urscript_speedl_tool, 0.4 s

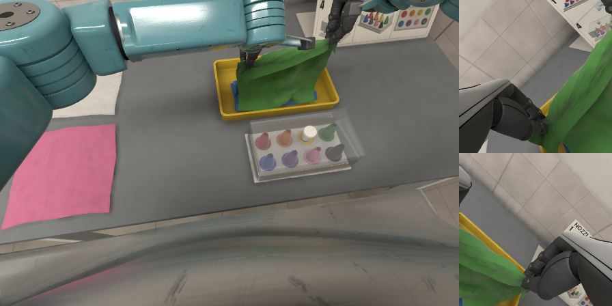R 230 343 445, -1 100 8, -14 -8 99, 0, tips 16 34 124, 22 46 124, 5 44 124. L 44 394 420, -1 100 8, 14 8 -99, 0, tips 16 -38 125, 21 -50 126, 5 -48 125. Base. Head -9 66. Camera 546, 0 91 41, 100 0 0

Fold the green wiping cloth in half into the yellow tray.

speedl(in_tool([0.000, 0.031, -0.009, 0.00, 0.00, 0.00]), a=5) # right
rq_move(255) # right
set_thumb([0.000, 0.000, 0.000]) # right
set_index([0.000, 0.000, 0.000]) # right
set_middle([0.000, 0.000, 0.000]) # right
speedl(in_tool([0.002, -0.033, -0.008, 0.00, 0.00, 0.00]), a=5) # left
rq_move(255) # left
set_thumb([0.000, 0.000, 0.000]) # left
set_index([0.000, 0.000, 0.000]) # left
set_middle([0.000, 0.000, 0.000]) # left
set_base([0.000, 0.000, 0.000])
set_head([0.00, 0.00])
